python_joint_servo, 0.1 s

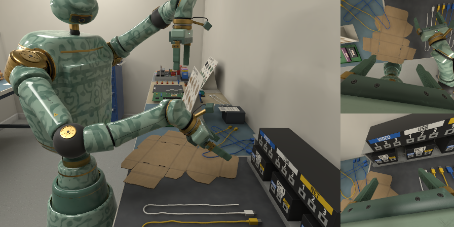R joints 63 25 -56 85 55 -62 43, 675 -87 971, 70 37 -61, 43 -90 -5, 110. L joints 132 10 -103 71 163 -117 98, 497 34 1212, 0 0 -100, 0 -100 0, 110. Torso joints 326. Base. Camera 748 -819 1340, -30 89 -34, 94 33 2
right.servo_j([1.097, 0.444, -0.979, 1.487, 0.960, -1.083, 0.757])
right.gripper.move(0.110)
left.servo_j([2.300, 0.167, -1.794, 1.234, 2.851, -2.050, 1.718])
left.gripper.move(0.110)
torso.move(0.326)
base.move(0.000, 0.000, 0.000)

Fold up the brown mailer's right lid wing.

right.servo_j([1.159, 0.405, -1.007, 1.463, 1.036, -1.333, 0.897])
left.servo_j([2.298, 0.168, -1.794, 1.236, 2.848, -2.047, 1.718])
torso.move(0.327)
